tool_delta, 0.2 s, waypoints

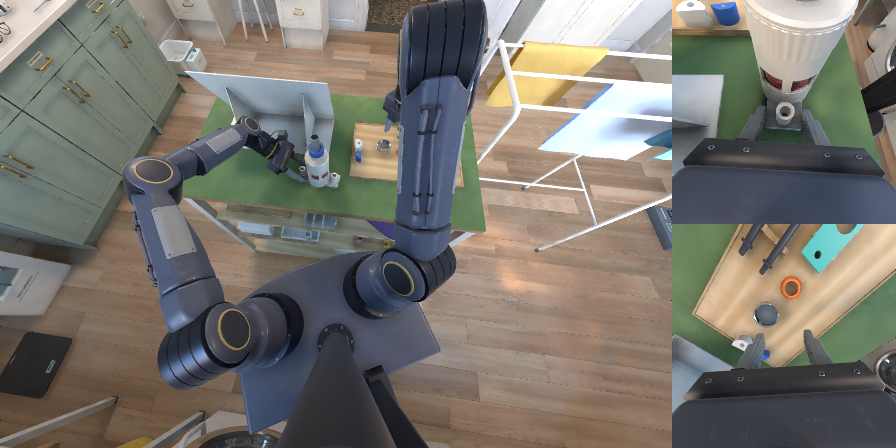R 196 572 562, 0 100 -1, 65 0 -76, 56. L -120 680 484, 69 70 -17, -24 0 -97, 51. Base. Camera 698, 0 92 38, 100 0 0

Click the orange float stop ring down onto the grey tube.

R540515523500500507500 L499500501500500500490 B500500500
